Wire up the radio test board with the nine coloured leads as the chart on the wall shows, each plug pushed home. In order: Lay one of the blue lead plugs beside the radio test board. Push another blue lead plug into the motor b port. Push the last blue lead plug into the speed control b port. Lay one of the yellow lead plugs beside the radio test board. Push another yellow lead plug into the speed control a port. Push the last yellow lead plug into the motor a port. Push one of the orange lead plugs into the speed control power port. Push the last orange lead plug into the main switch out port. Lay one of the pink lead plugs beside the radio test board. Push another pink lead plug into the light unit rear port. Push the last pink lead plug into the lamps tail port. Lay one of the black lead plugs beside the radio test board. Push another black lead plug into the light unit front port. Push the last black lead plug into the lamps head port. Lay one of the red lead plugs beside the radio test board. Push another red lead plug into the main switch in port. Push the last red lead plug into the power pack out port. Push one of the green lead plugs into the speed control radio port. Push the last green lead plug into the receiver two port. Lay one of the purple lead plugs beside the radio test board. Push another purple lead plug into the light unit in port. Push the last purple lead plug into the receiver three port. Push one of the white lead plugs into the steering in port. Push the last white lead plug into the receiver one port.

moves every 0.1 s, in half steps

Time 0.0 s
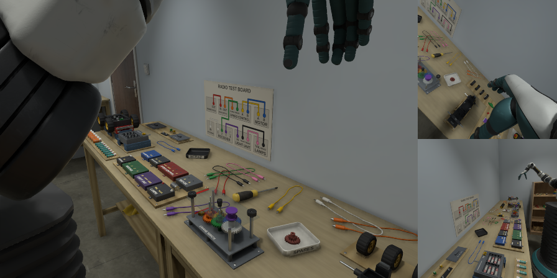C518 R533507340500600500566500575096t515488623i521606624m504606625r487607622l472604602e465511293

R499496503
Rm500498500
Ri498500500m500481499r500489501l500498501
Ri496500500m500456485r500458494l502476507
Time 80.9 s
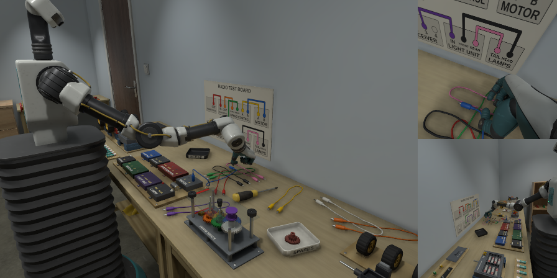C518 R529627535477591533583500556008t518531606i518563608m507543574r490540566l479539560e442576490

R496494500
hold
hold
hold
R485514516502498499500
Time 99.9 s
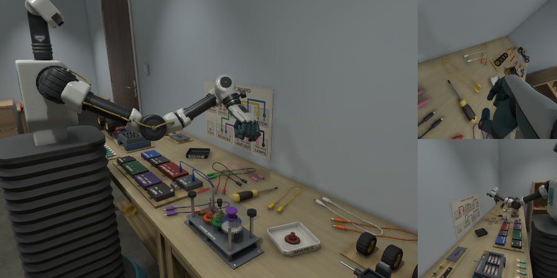C518 R531586492491599489576500436008t517530606i518564608m506543574r490540566l479539560e445571496

hold
hold
B500497500
B500488500
B500477500
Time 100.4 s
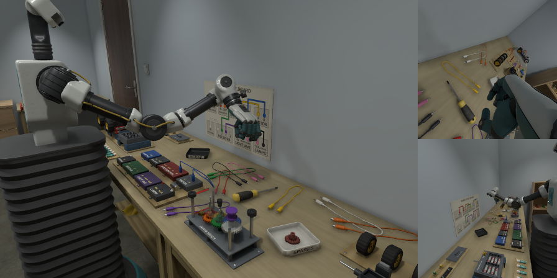C518 R532586490491599489577499436008t517530606i518564608m506543574r490540566l479539560e446571495

B500467500
B500459500
B500453501
B500453501
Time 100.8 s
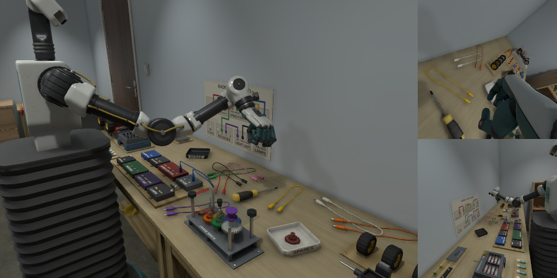C518 R541587477491599489577500436008t517530606i518564608m506543574r490540566l479539560e455571481

R495494504 B500454501
B500459500
B500467500
B500477500
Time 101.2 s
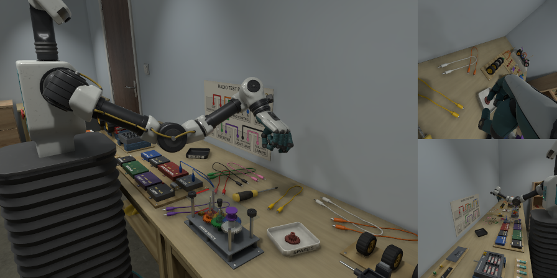C518 R552587461491599490577500436008t517530606i518564608m506543574r490540566l479539560e465571467

B500489500
hold
hold
hold
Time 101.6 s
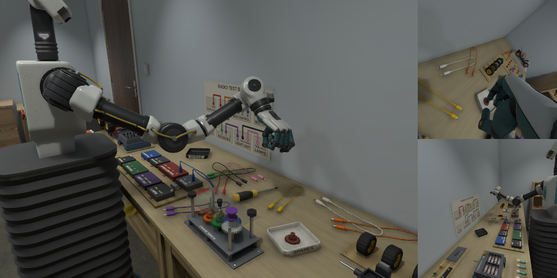C518 R552586462491599489577500436008t517530606i518564608m506543574r490540566l479539560e466571465

hold
hold
hold
hold
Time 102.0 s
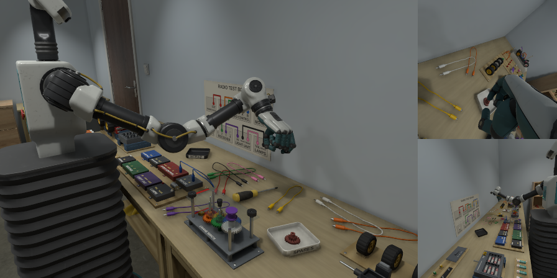C518 R553587460491599489577500436008t517530606i518564608m506543574r490540566l479539560e466571465

hold
hold
hold
R491522495
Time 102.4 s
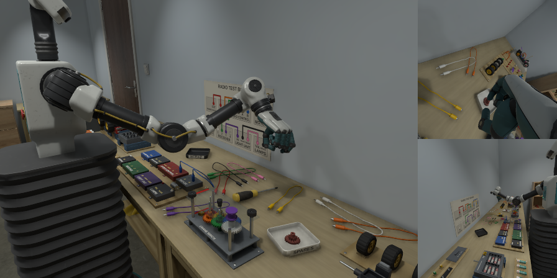C518 R553586461491599489577500436008t517530606i518564608m506543574r490540566l479539560e466571465

R487550491
R480580485
R477592484
R474602483
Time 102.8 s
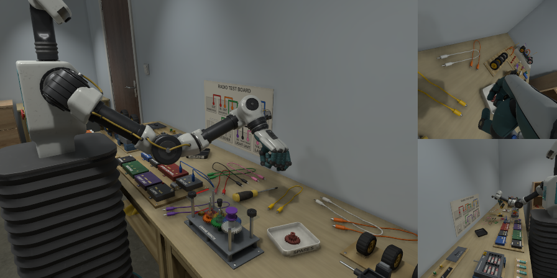C518 R549603458491599489577500436008t517530606i518564608m506543574r490540566l479539560e461579460

R475598485
R477588484
R481576487
R484560490500502500500
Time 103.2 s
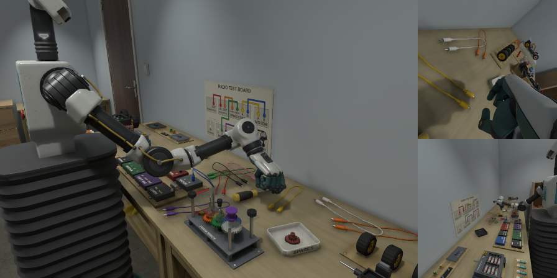C518 R546621455491599489577500436008t517530606i518564608m506543574r490540566l479539560e455588455

R488544493
R491524495
hold
hold
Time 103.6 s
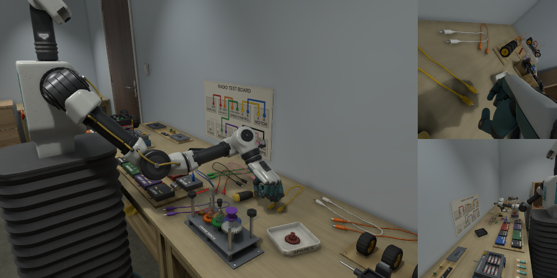C518 R544626454491599489576500435008t517530606i518564608m506543574r490540566l479539560e452590454

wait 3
R498496501
hold
hold
R514512520501498497500
R531530536501496497500
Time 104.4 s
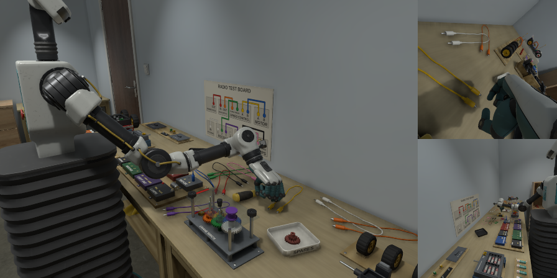C518 R547628456491599490577500436008t517530606i518564608m506543574r490540566l479539560e453589456

R538538546500496500500
R534536539
R518528524499498498500
R503522507
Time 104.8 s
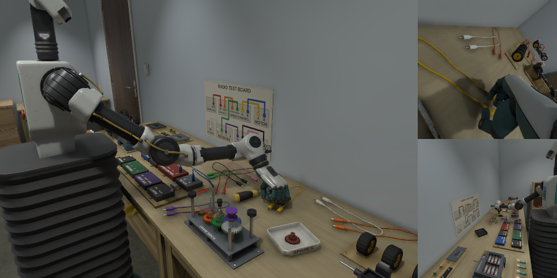C518 R553636463491599489578500437008t517530606i518564608m506543574r490540566l479539560e458582465

R488512488
R477502475
R472498469
R474498473
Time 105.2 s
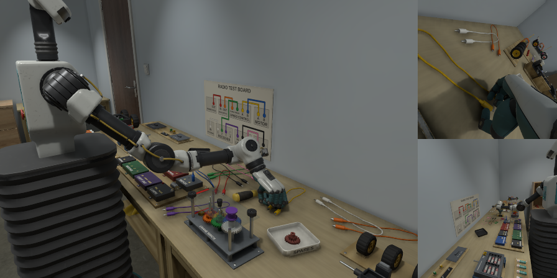C518 R549637458492599489578499437008t517530606i518564608m506543574r490540566l479539560e455587461

R482498482
R493500495
R503500507
R508498516
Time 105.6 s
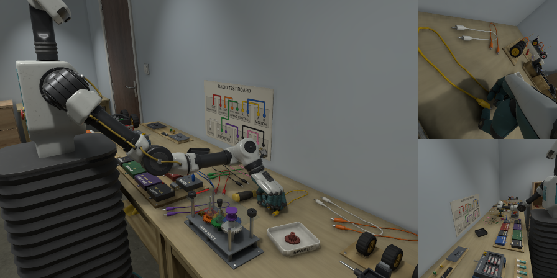C518 R549637458492599489578499437008t517530606i518564608m506543574r490540566l479539560e454588459

R507496514
hold
hold
hold
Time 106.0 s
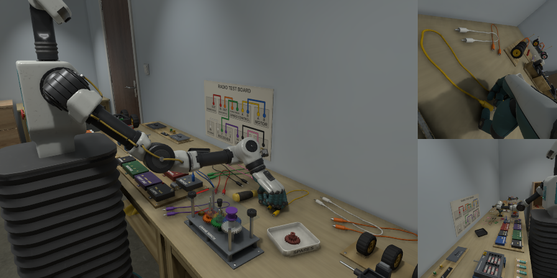C518 R549637459492599489578499437008t517530606i518564608m506543574r490540566l479539560e455587461

hold
hold
R497496499
hold
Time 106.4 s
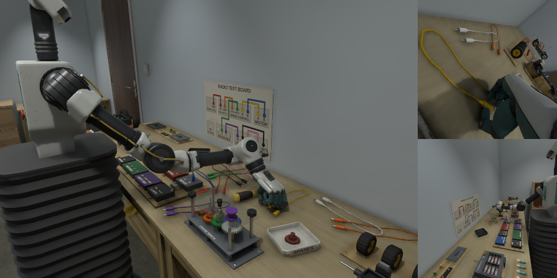C518 R549637459492599489578499437008t517530606i518564608m506543574r490540566l479539560e455587461

hold
R497496499
hold
hold
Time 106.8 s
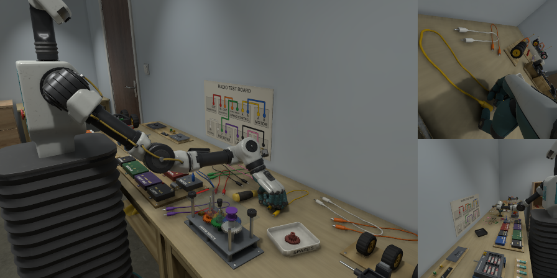C518 R550637459492599489578499437008t517530606i518564608m506543574r490540566l479539560e455587461

hold
hold
hold
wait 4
R496500500t500505501i501495500
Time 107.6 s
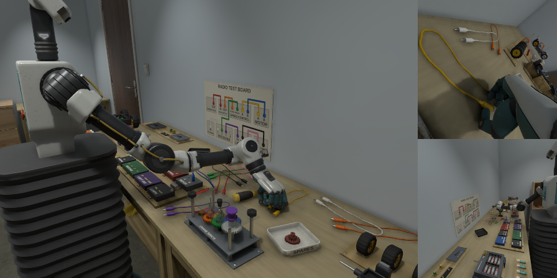C518 R550637459492599489578499437008t517530606i518564608m506543574r490540566l479539560e455587461

R496504500
Rt500504500i500494500
Ri500495500
Rt501501498i501496498m500500499
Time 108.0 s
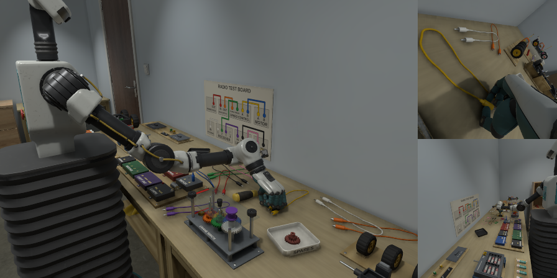C518 R550638459492599489578499437002t517534607i518558609m506543574r490540566l479539560e455587461

Rt502512493i503487492m500500497r500500498l500501498
Rt503521486i505479485r500500497l501500497
Rt503523485i504478484m500500497r500500497l501500497
Rm500500497r500500497l501501497
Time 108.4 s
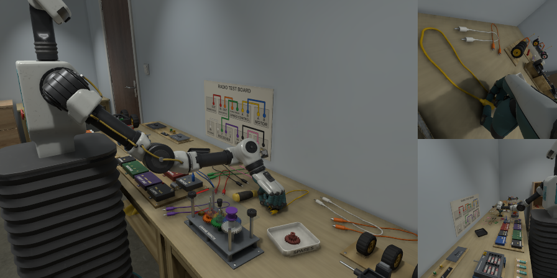C518 R549638459492599489578499437000t517537604i519557607m506544571r490540563l479539557e455587461

Ri505478484m500500497r500500497l501500497
R497496499t503522486m500500497r500500497l500500498
R497492499i506477483m500500497r500501497l500500498
R497484499
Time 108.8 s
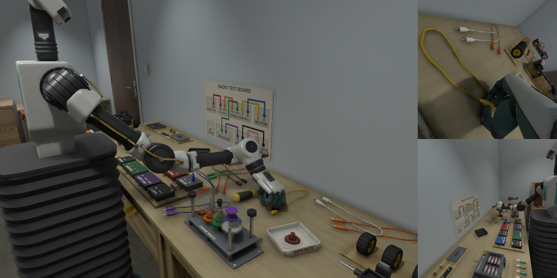C518 R549638459492599489578499437000t517537605i518557608m506544567r490540559l479539554e455587461

R497476499t504519488i505479486m500500497r500501497l500501498
R497466499t503516491i504483489m500500497l500501498
R498460501t502511494i503487492m500500497r500501497l500501498
R496468502t502511495i503487493m500501498
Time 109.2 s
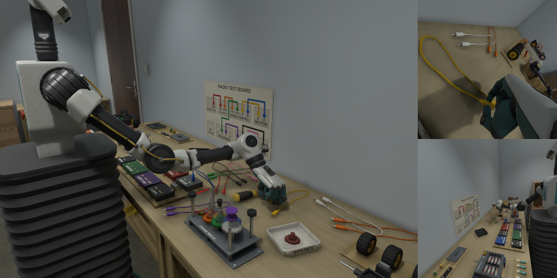C518 R549632458492599489578499437000t517536605i518557608m506544563r490542556l478541551e455587460

Rr499501499l500501499
hold
hold
R498464501501494497500
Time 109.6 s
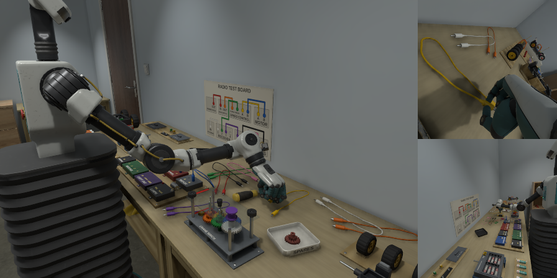C518 R549631459492599489578499437000t518536606i518556609m506545563r490542555l478542550e455587460

R496428500499488494500
R496392500497482488500
R494374501496480487500t501513493i503487492r500501500
R494362501495478485500
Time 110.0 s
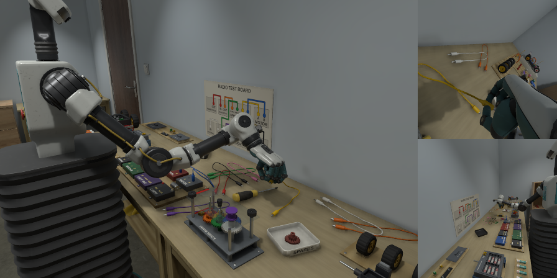C518 R549610459501599487585492447000t517536606i518556609m506545563r490543555l478542550e454589456

R492356502492478484500t502516491i504484490
R494356501492478484500t503518489i504482487
R495356503492478484500t503520487i505480485
R494358501490480483500t503520488i504481486
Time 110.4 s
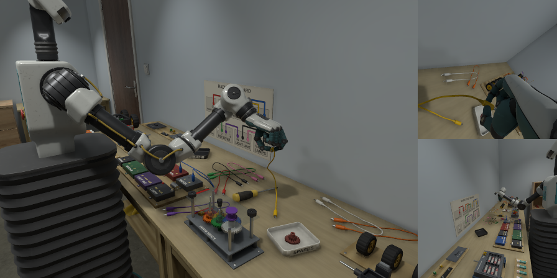C518 R549585459513598483590481460000t517536606i518556608m506545563r490543555l478542550e457586453

R492356502490480483500t502515492i503484490m500501499r500501499l500501500
R492358502488482484500t502511494i503488492
R494356501488482484500
R494358501488486484500r500500501
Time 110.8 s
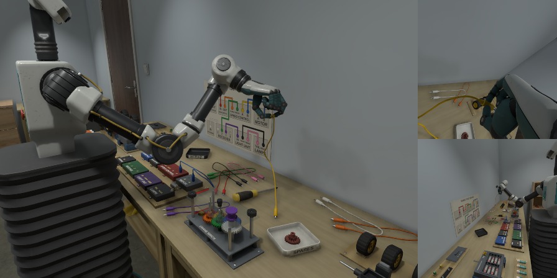C518 R549553458529593478591466476000t517536606i518556608m506546562r490544555l478543550e463578456

R494356501488486484500
R493364503489490487500
R493370503492492488500
R491398509497488495500
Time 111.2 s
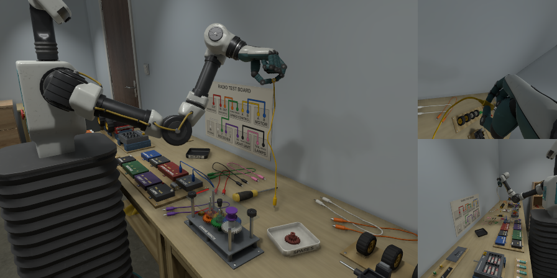C518 R548527459539589474589457485000t517536606i518556608m506546562r490544556l478543550e470564463

R486430518500480500500
R475452536503462505500
R464462555503446507500
R456468565505432506500t502513493i503487492m500500501l501499500
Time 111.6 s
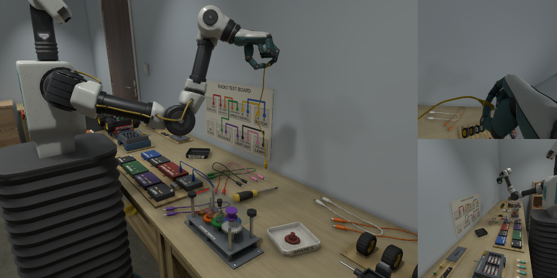C518 R544518467541590487591460510000t517536606i518556608m506546562r490544556l478543550e473556465

R454478571505428506500t502516491i503485490
R454486571504428505500t502518489i504483488
R456492570504428503500t503520488i505481486
R458496569503428501500t504522486i505479484
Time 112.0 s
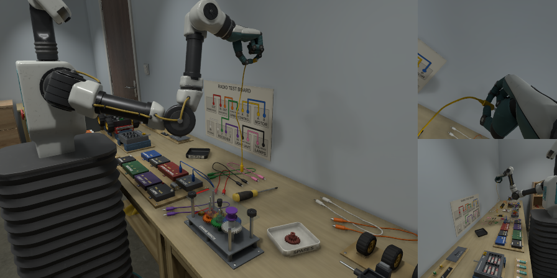C518 R535516482540591509576462552000t517536606i518556608m506546563r490544556l478542550e475555457

R457498572504426498500t504524484i506477482
R457498572503426496500
R457500572505426496500
R459498568505432496500
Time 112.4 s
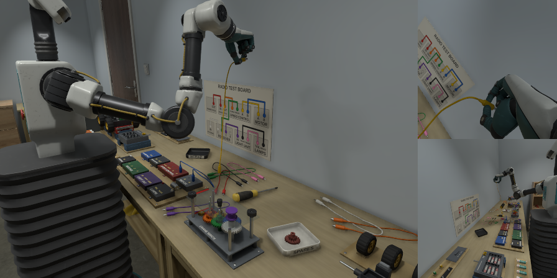C518 R527516496533590528541460582000t517536605i518556608m506546563r490544556l478542550e475555449

R463498562505436496500
R470498552505446496500
R476498543505456496500
R483498526504474498500
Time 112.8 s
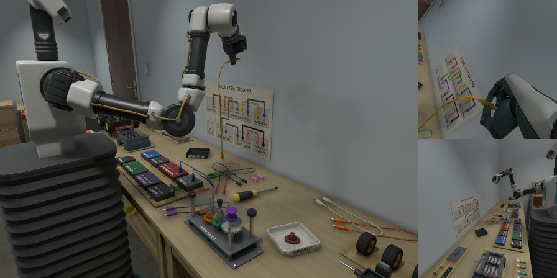C518 R522516506525589539512457590000t517536605i518556608m506546563r490544556l478542550e476553449

R492496511502490499500t503520487i505480485r500500499
Rt503516491i504483489m500500498l500501499
Rt502512494i503487492r500501498
Rt502511494i503488493m500500499r500500499
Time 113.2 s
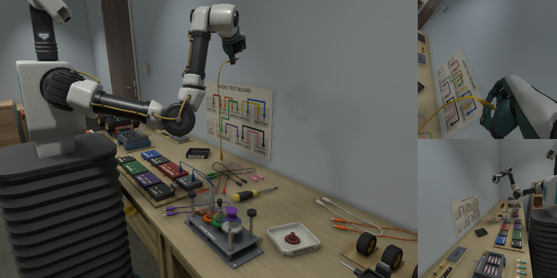C518 R521516507524588541508457590000t518536606i518556609m506546561r490544554l478543549e476553449

R496498502m500500501l500500501
hold
R495498504
R495498503
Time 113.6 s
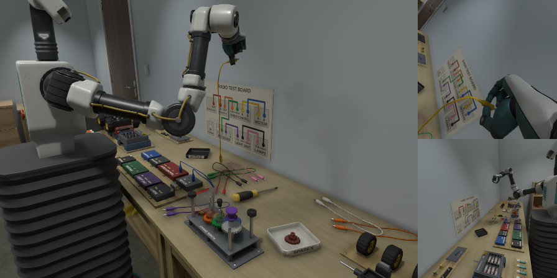C518 R521516507524588541508457590000t518536606i518556609m506546562r490543555l477543550e476553449

R495498503r500500501
hold
hold
hold
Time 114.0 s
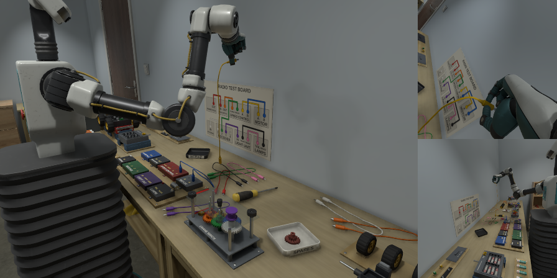C518 R521516507524588541508457590000t518536606i518556609m506546562r490543555l477543551e475553449

hold
hold
B500503500
B500509500
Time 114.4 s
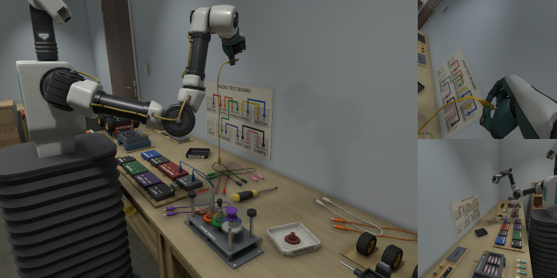C518 R521517507524588541508456590000t518536606i518556609m506546562r490543555l477543551e475553450

B500517500
B500525500
B500533499
B500541499
